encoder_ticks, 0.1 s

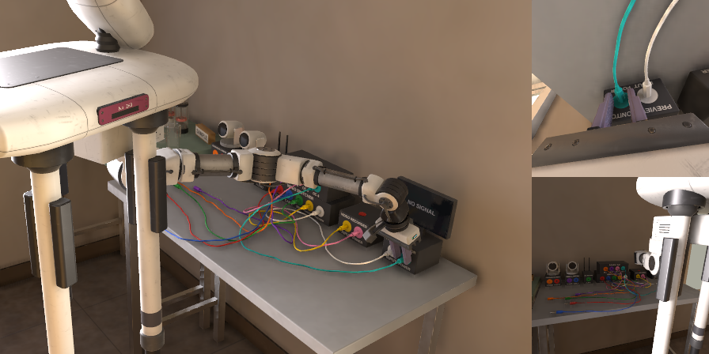R joints 28 83 84 66 -60 -85 -73, 631 -593 897, 36 -14 -92, 35 94 -1, 26. Torso joints 653. Base. Camera -817 -965 1729, 80 45 -40, 51 -86 6
2369,2995,3008,2796,1364,1076,1213,26,653,0,0,2048

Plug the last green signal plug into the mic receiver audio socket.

2361,3003,3004,2822,1359,1059,1198,26,655,0,0,2048
